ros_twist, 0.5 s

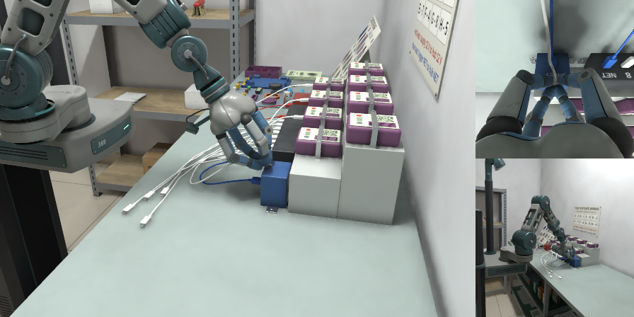R 568 -20 892, 57 2 -82, 55 73 40, 5, tips 0 -16 156, 20 0 156, 0 9 158, -9 0 156. Base. Camera 743 -795 1276, -26 86 -44, 96 28 -1

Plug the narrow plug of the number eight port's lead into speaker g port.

twist: {linear: {x: 0.000, y: 0.000, z: 0.000}, angular: {x: 0.00, y: 0.00, z: 0.00}}
gripper: {position: 0.000}
thumb: {thumb_x: 0.000, thumb_y: -0.011, thumb_z: 0.010}
index: {index_x: 0.000, index_y: 0.000, index_z: 0.000}
middle: {middle_x: 0.000, middle_y: 0.106, middle_z: 0.071}
ring: {ring_x: -0.106, ring_y: 0.000, ring_z: 0.068}
cmd_vel: {linear: {x: 0.000, y: 0.000}, angular: {z: 0.000}}
